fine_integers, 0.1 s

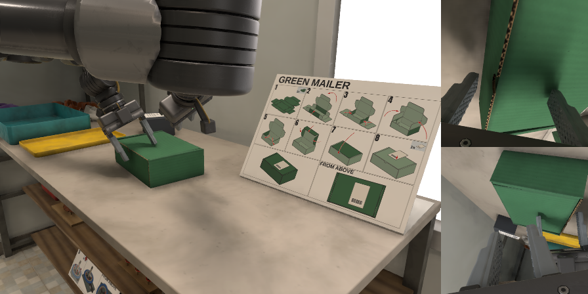R 553 -264 178, 52 60 -61, -85 26 -47, 29. L 557 -87 75, 23 -40 -89, 91 -24 34, 80. Base. Camera -16 -818 354, 75 59 -29, 62 -79 0
55303,-26412,17815,-15090,16364,1300,2859,55749,-8659,7485,21550,15625,-739,7985,0,0,0

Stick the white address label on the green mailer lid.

55300,-26398,17752,-15297,16315,1289,2859,55922,-8330,8331,21533,15590,-679,7985,-4,0,0
